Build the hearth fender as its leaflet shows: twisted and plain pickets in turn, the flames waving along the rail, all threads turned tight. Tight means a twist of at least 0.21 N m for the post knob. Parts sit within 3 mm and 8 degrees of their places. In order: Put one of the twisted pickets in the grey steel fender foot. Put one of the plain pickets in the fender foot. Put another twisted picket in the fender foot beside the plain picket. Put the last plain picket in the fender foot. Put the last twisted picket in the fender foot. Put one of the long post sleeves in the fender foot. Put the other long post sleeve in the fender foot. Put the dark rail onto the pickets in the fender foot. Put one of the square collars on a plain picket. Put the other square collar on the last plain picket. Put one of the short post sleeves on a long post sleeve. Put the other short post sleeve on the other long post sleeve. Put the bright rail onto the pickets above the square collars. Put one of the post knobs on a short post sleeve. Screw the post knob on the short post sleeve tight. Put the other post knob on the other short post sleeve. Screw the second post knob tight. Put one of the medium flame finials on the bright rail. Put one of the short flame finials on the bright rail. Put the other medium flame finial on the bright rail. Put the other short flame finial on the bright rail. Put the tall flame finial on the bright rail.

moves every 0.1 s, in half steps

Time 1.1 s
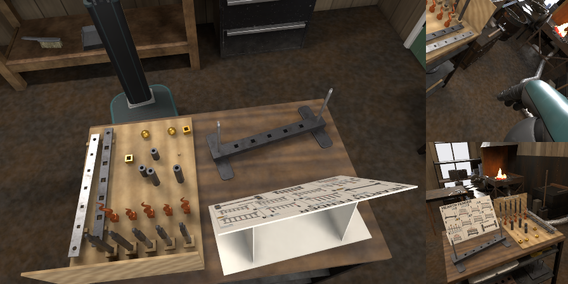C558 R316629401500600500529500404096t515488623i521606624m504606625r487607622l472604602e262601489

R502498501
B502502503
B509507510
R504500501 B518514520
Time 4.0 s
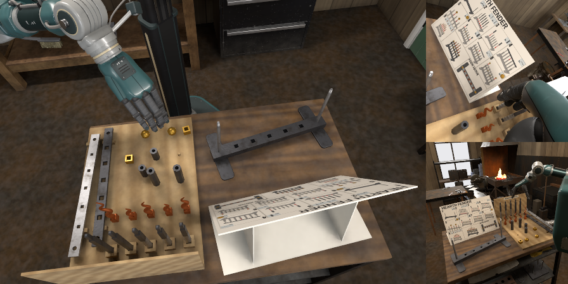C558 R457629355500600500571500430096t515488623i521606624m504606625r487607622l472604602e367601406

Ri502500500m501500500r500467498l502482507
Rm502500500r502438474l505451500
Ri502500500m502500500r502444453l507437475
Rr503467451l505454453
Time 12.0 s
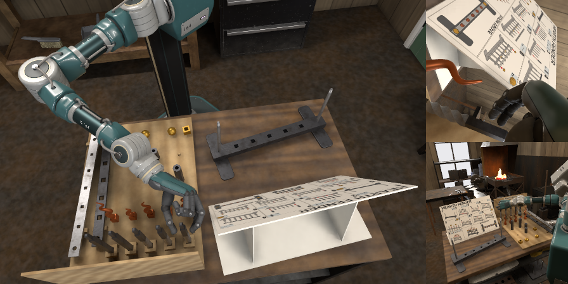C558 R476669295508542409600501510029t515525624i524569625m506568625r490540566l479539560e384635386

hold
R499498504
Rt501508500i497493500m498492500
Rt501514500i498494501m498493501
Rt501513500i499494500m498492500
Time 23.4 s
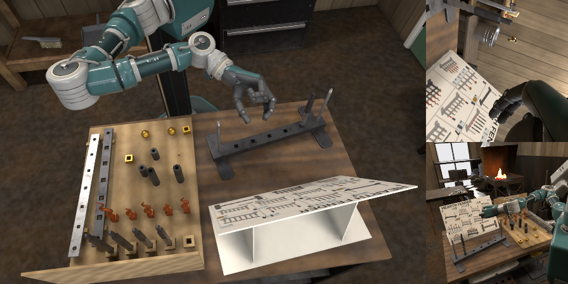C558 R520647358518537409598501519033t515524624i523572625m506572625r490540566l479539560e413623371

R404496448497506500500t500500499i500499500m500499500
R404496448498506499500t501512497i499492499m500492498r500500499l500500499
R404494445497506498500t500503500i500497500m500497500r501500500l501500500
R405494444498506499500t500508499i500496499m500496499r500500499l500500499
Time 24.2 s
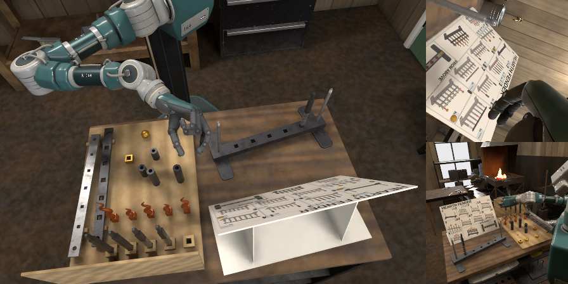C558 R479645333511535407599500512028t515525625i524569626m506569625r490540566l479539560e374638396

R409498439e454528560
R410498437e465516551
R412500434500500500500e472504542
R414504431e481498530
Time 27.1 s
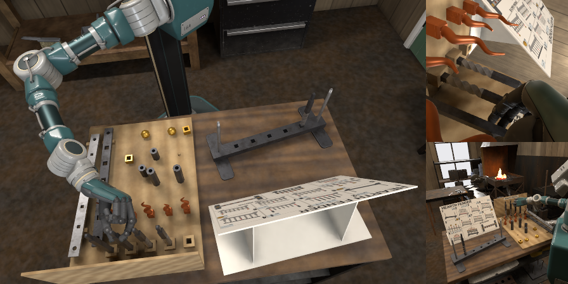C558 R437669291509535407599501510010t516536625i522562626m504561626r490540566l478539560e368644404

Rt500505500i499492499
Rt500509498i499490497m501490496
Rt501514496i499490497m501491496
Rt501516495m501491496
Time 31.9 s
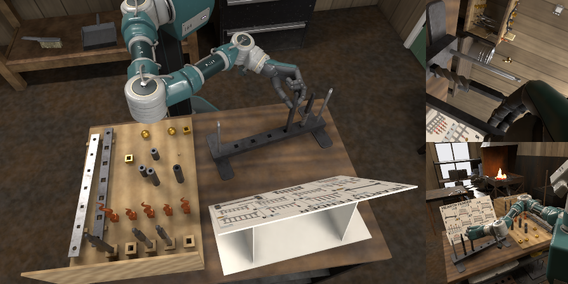C558 R553663383527534410596502529007t515535626i520557626m504556626r490540566l478539560e454635368

hold
hold
hold
R499500502
hold
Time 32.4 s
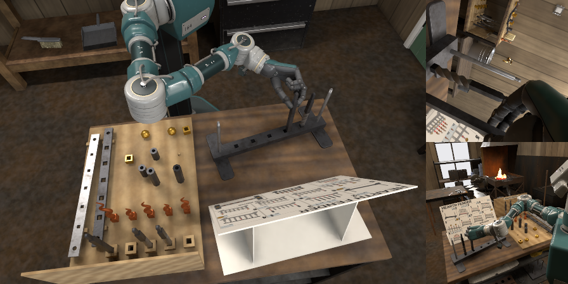C558 R553663383527534410596502529007t515535626i520557626m504556626r490540566l478539560e454635368

R499500502
hold
hold
R499498504500500503500
R501498506499500504500
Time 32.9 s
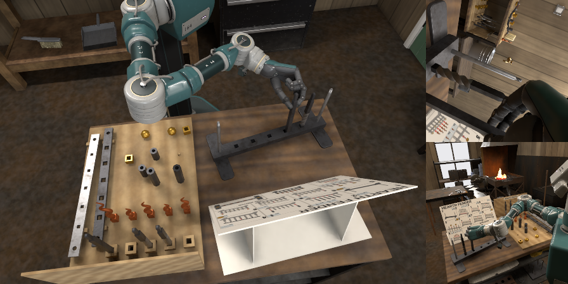C558 R553663383527535410596502530007t515535626i521557626m504556626r490540566l478539560e453635368

R501498506499502504500
R501500506499502504500
hold
R501500506500500503500
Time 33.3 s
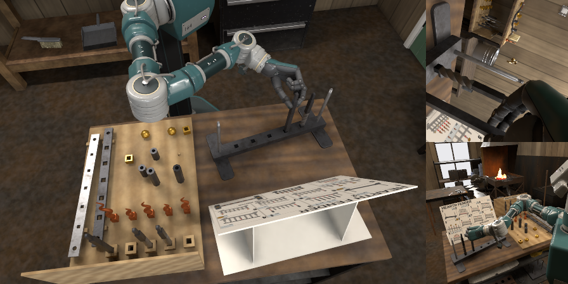C558 R553663383525535410596505529007t515535626i521557626m504556626r490540566l478539560e455634368

hold
R502498504499500502500
hold
hold
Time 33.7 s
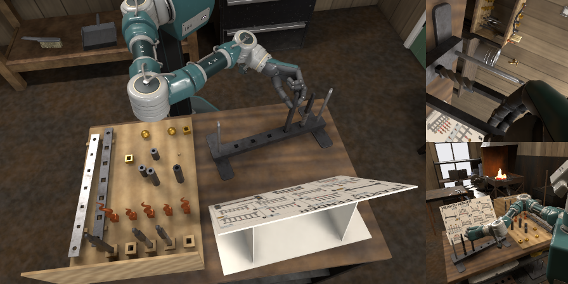C558 R553664384525535410596506529007t515535626i521557626m504556626r490540566l478539560e456634368

R498498503
hold
R499504504
R499508504
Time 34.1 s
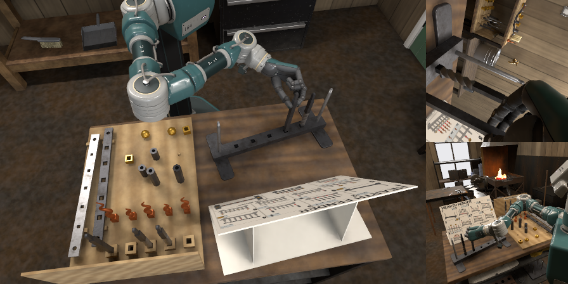C558 R553664384525535410596506529007t515535626i520557626m504556626r490540566l478539560e456634368

hold
R500502503
hold
hold
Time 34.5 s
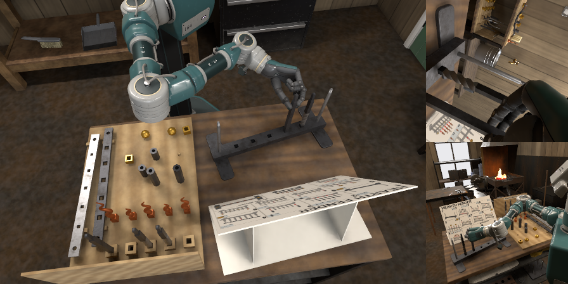C558 R553665384525535410596506529007t515535626i521557626m504556626r490540566l478539560e456635368

R500506503
R499516502
R499520502
R499516502500498500500
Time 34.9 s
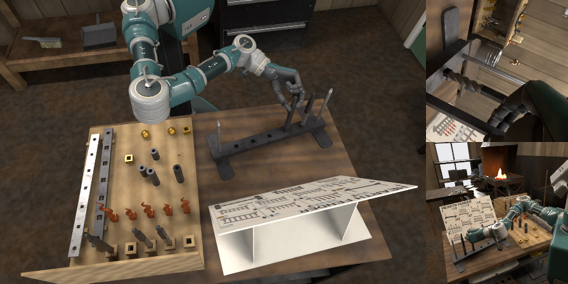C558 R553668384525535410596507529007t515535626i520557626m504556626r490540566l478539560e456636368

hold
hold
hold
Rt499503499i500496498m500496498
R500492503t501500500i500499500m500499500
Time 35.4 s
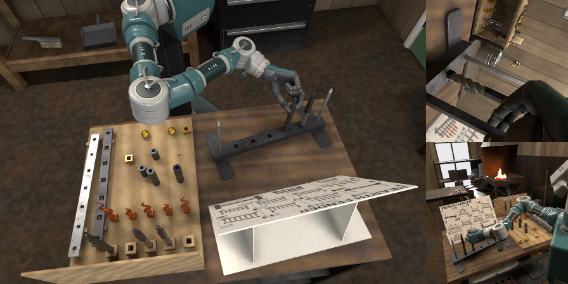C558 R553669384525535410595507530007t515535626i521557626m504556626r490540566l478539560e455637368

R500476503t500499500i500501500m500501500
R499458504t500500499i500502500m500502500
R497442510t499499500i499503500m500503500
R494436518t499498500i499503500m500504500e503458502
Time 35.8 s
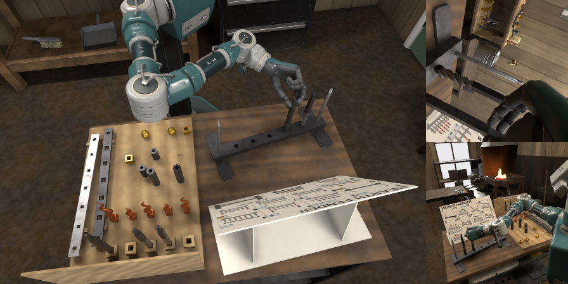C558 R553661384525535410595506529011t516533626i520559626m503558626r490540566l478539560e455633368

R494440523t499493499i500508500m500508500e505456504
R493448520t499491499i502510500m501511500
R497460508t500493499i503507500m502508500
R502472494
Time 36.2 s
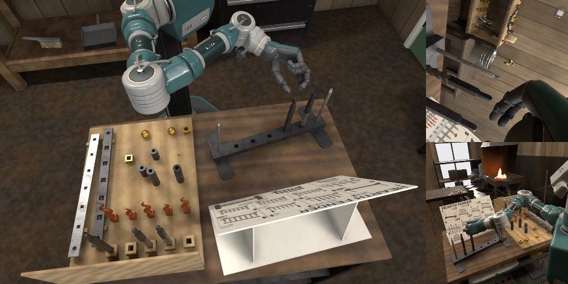C558 R552650387526535410595506530029t515525625i522569626m504569626r490540566l478539560e456626369

R507486483t500500499
R508492481i501500499m501500499
R507496490
hold
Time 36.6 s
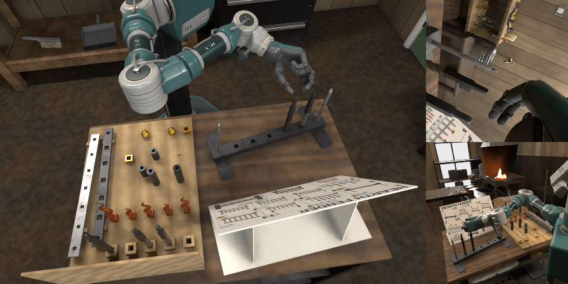C558 R553648383525536410595507529029t515525624i523569625m506569625r490540566l478539560e454625368

R500500503
hold
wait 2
Rt500494500i500505500m500505500
Rt500489500i500511500m500511500
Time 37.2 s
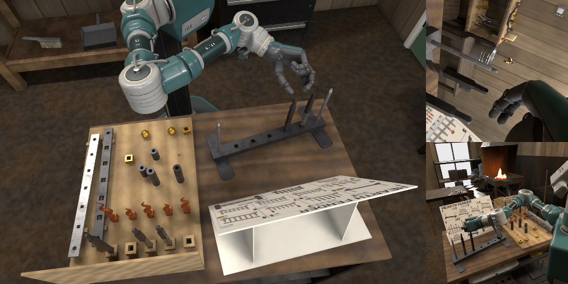C558 R553649383525536410595506529034t515522624i523571625m506571625r490540566l478539560e454625368

Rt500484500i500516500m500516500
Rt500482500i500518500m500518500
Rt500481500i500517500m500518500
Rt500482500i500518500m500518500
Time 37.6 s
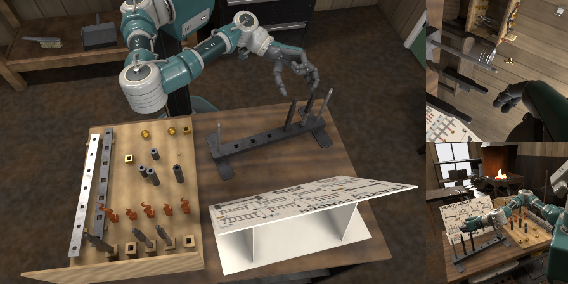C558 R553649383525536410595506529077t515501624i524593625m506593625r490540566l478539560e454625368

Rt500485499i500512500m500516500
Rt500490499
Ri500504499
hold
hold
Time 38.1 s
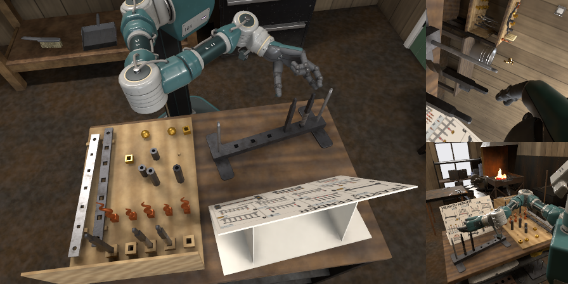C558 R553649383525536410595506529096t515488623i524605625m506606625r490540566l478539560e454625368

R482496484t500506501i500496501m500498500
R461494462500502500500t500512501i500490501m500493500
R441496442501510498500t500516501i500486501m500488500
R433500432501518498500t500513500i500488500m500488500e420502494
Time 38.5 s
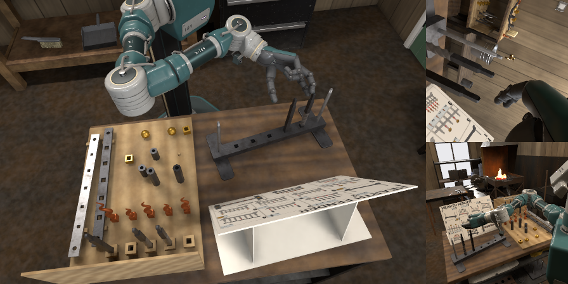C558 R546648376523536409596506527083t515499624i524595626m506600625r490540566l478539560e444626367

R430502427500530500500t500512500i500490500m500488500
R429500424500538500500t500513500i500489500m500488500
R431500425500544497500t500516500i500489500m500488500
R430498422500548497500t500514500i500489500m500488500
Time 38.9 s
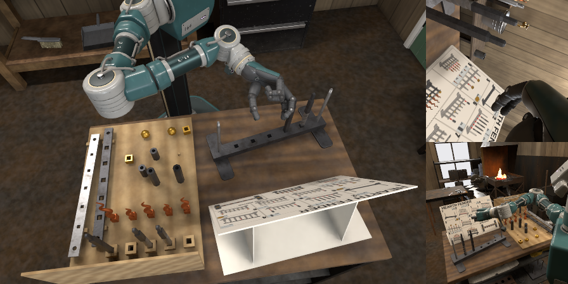C558 R530648359500536407600504502053t515515624i524581626m506584625r490540566l478539560e433627367

R430498422498550499500t500510500i500488500m500488500e483500503
R430498422500552497500t500501500i500494500m500488500e486498502
R430498422500554497500t500502500i500494500m500495500e492502501
R429498421501556498500m500495500e494502501
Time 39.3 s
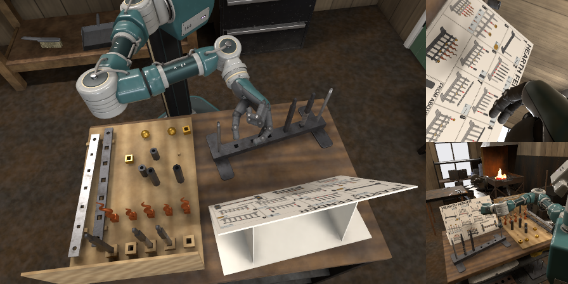C558 R513648342466537413594503465033t515523624i524571626m506571625r490540566l478539560e429628367

R430498420498556499500t501507499i500494499m500498499r500500499l500500499e497500500
R431498421498556499500t500501500i500499500m500498500
R430500420500554497500
R430502420500554497500l501500500
